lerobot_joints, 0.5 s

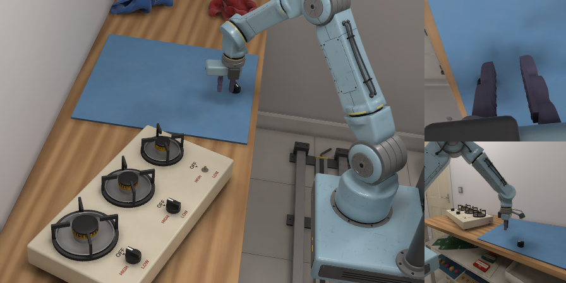R joints 44 35 6 101 -18 51 -151, 460 -328 84, 1 0 -100, 98 21 1, 24. Torso joints 508. Base. Camera 428 1342 1252, 3 -77 -64, -99 -12 9
{"j1.pos": 43.6, "j2.pos": 34.7, "j3.pos": 5.9, "j4.pos": 101.1, "j5.pos": -18.1, "j6.pos": 51.3, "j7.pos": -151.2, "grip.pos": 33, "t1.pos": 507.9, "forward.pos": 0.0, "left.pos": 0.0, "turn_left.pos": 0.0}

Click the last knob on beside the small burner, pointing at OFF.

{"j1.pos": 61.2, "j2.pos": 44.3, "j3.pos": 20.8, "j4.pos": 88.8, "j5.pos": -34.0, "j6.pos": 57.8, "j7.pos": -168.9, "grip.pos": 33, "t1.pos": 507.8, "forward.pos": 0.0, "left.pos": 0.0, "turn_left.pos": 0.0}
